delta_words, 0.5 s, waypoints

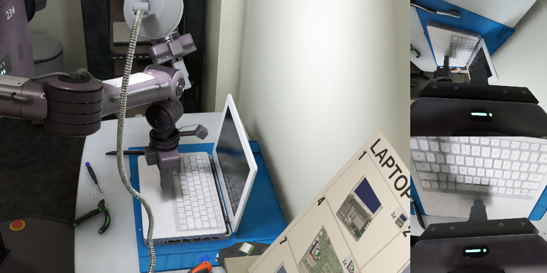R -64 863 980, 0 100 0, 32 0 -95, 0. L -22 714 1203, 40 79 -47, 88 -17 45, 0. Base. Camera 916, 2 59 81, 100 -4 0

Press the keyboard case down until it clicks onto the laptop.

R right 1 open 1 L right 73 up 55 near 61 tipaway 25 ccw 1 tipright 3 B500500500
